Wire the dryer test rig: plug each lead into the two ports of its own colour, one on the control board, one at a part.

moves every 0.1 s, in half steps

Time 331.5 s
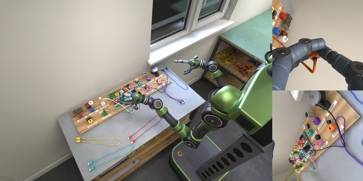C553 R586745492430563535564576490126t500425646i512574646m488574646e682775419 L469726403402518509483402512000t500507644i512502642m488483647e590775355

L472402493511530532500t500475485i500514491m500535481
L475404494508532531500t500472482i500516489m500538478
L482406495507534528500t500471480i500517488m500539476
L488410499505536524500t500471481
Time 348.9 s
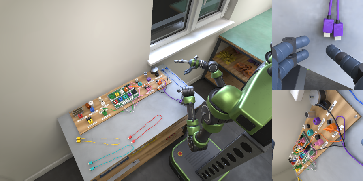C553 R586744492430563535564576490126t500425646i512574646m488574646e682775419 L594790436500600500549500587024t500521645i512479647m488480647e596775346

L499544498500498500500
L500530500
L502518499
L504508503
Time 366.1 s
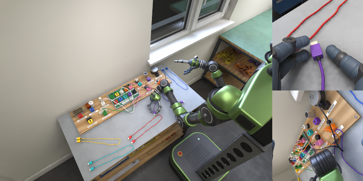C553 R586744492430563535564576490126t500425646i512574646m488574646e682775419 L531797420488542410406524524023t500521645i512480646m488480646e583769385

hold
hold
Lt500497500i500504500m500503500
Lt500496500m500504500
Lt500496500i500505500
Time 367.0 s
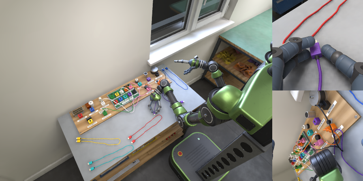C553 R586744492430563535564576490126t500425646i512574646m488574646e682775419 L531797421488542410406524524011t500514645i512489647m488482648e583768385

Lt500496500i500505500m500508499
L498502496t500496500i500505500
Lt500501500i500505500m500508499
Lt500494497i500505498m500509496
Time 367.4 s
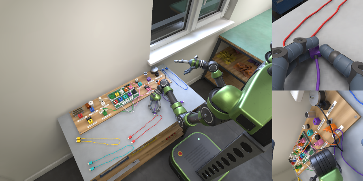C553 R586744492430563535564576490126t500425646i512574646m488574646e682775419 L531797421488542410406525524006t500512645i512494647m488483648e583768385

Lt500479488i500515491m500521490
Lt500467478i500524485m500531484
Lt500468477i500523485m500536481
Lt500472480i500519487m500537480
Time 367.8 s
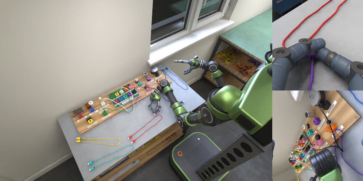C553 R586745492430563535564576490126t500425646i512574646m488574646e682775419 L531797421488542410406524524000t500504641i512502642m488482648e583768385

Lt500474482i500518488m500538479
Lt500474483
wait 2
L501498497506504504500
L501494497512508507500
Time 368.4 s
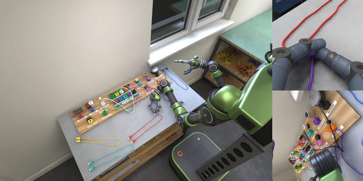C553 R586745492430563535564576490126t500425646i512574646m488574646e682775419 L531797421486543411406523526000t500504641i512503641m488482648e583769385

L503486496519514513500
L504478498523520516500
L504472498526524518500t500476485i500516490m500537479
L504468498529526519500t500481490i500512493m500533483
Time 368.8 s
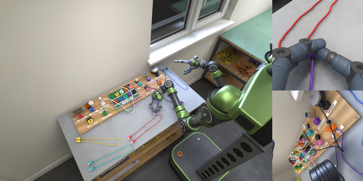C553 R586744492430563535564576490126t500425646i512574646m488574646e682775419 L531794421473553420408511539000t500505641i512503642m488482648e587771378

L505466497532526520500t500486494i500508496m500529486
L505466497532528520500t500491497i500504498m500524489
L504468500531528519500t500492497i500503498m500523490
L504472503529528519500m500522490
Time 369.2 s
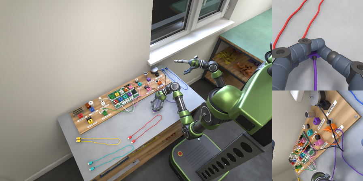C553 R586744492430563535564576490126t500425646i512574646m488574646e682775419 L531788421454563437416492553000t500507643i512501643m488483647e591774367

L503472505529528519500
L502474508529530519500t500489495
L502476510529530519500
L502478513530530517500
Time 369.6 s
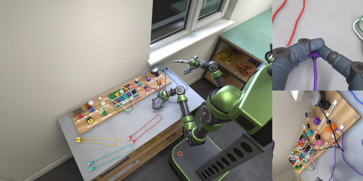C553 R586744492430563535564576490126t500425646i512574646m488574646e682775419 L531784423438566457428473564000t500507643i512501643m488483647e594775356

L502478514530530517500
L501478517530530517500
L500480520530530517500
L501480522530530517500
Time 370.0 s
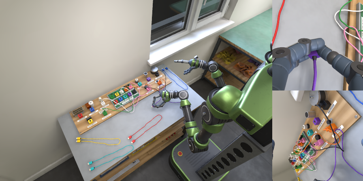C553 R586744492430563535564576490126t500425646i512574646m488574646e682775419 L531781427426565481443455569000t500507643i512501643m488483647e596775345

L502480523532530516500
L502480523532530516500
L500480524532530516500
L499480525531530514500
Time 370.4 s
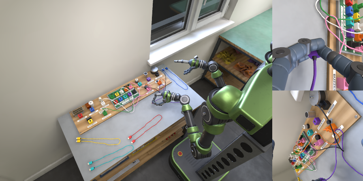C553 R586744492430563535564576490126t500425646i512574646m488574646e682775419 L530778432419559506460438567000t500507643i512501643m488483647e598774335

L499478525531532514500
L499476527531532514500
L499476527530534512500t500488495i500506497m500524489
L498474529529534510500t500490496i500505498m500523490
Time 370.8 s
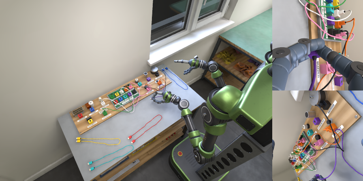C553 R586744492430563535564576490126t500425646i512574646m488574646e682775419 L530773438419549531477424561000t500507643i512501643m488483647e601772328

L498474534527536510500
L498472538526538508500
L498470543522540505500t500489495m500522490
L496470548519542502500
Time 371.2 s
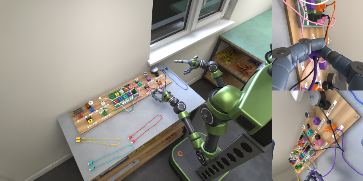C553 R586745492430563535564576490126t500425646i512574646m488574646e681775419 L529768445426540555493415552000t500508644i512502643m488483647e605771326

L496472553512544497500
L494474558507544492500
L491474562503542488500
L491476564497540484500m500523490
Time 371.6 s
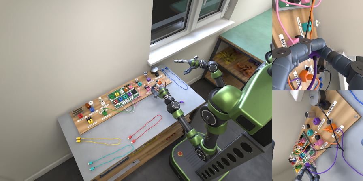C553 R586745492430563535564576490126t500425646i512574646m488574646e681775419 L529764456444540573501413549000t500508644i512502643m488483647e606773334

L489480565491538480500
L489486565485536478500
L486490564482532475500t500487494i500506496m500524489
L488494563478528473500
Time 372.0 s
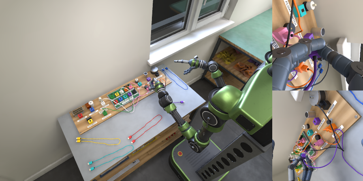C553 R586744492430563535564576490126t500425646i512574646m488574646e682775419 L527762467466552578501417556000t500508644i512502643m488483647e598775348

L488496563476524472500
L489498565476522472500t500483492i500508495m500527487
L491498564473518471500t500479489i500511493m500530484
L491500564471516472500t500480489
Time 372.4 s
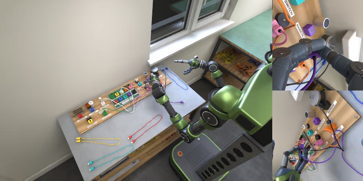C553 R586745492431563535564576490126t500425646i512574646m488574646e682775419 L525763478485568572496427568000t500507644i512503642m488483647e585774363

L492502563469516472500
L492506563469514472500t500477487i500513492m500533482
L492510563469514472500t500474484i500515490m500536480
L491514562467512473500
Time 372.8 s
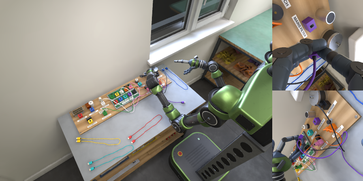C553 R586745492431563535564576490126t500425646i512574646m488574646e682775419 L524765489503581559491441580000t500507643i512504641m488483647e573769379

L492518559468512475500
L491522555467510476500t500471481i500517488m500538477
L491528551466508474500
L489532547466508474500
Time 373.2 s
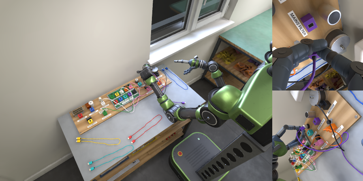C553 R586744492431563535564576490126t500425646i512574646m488574646e682775419 L522770499519589541489460591000t500506643i512505641m488483647e563759393

L490538540467506473500t500472482i500516489
L491540533468506475500
L492538521472504478500
L495534513475504481500
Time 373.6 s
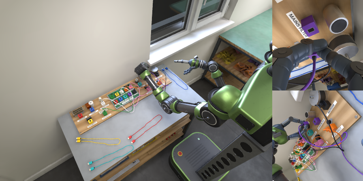C553 R586745492431563535564576490126t500425646i512574646m488574646e682775419 L521777504534591524488479597000t500506643i512505641m488483647e556748404

L497528508479502483500
L499520503485502487500t500477487i500513492m500535480
Lt500482491i500509495m500532483
L502504499496500497500t500487494i500505497m500527486
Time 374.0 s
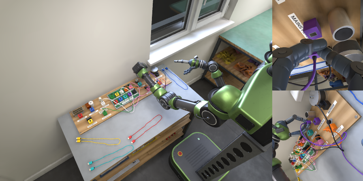C553 R586745492430563535564576490126t500425646i512574646m488574646e682775419 L521780504541590516488488599000t500507644i512504642m488483647e552742409

Lt500491497i500502499m500524489
L502498499
hold
Lt500488495m500523489
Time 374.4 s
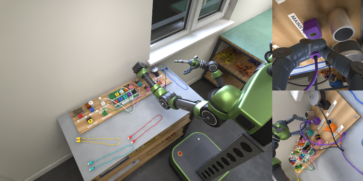C553 R586745492430563535564576490126t500425646i512574646m488574646e682775419 L521780504541590515487489599000t500509645i512503642m488484647e552742409

hold
L503502496500498504500
L504510498499492512500
L505516497498492514500
L504516498
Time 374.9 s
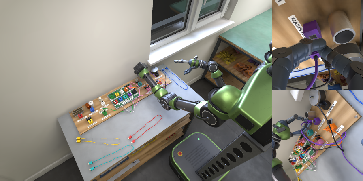C553 R586745492430563535564576490126t500425646i512574646m488574646e682775419 L521782504536592516485489598000t500509645i512503642m488484647e554744408

L501514497498496505500
L501512497
L501512497
L502510499
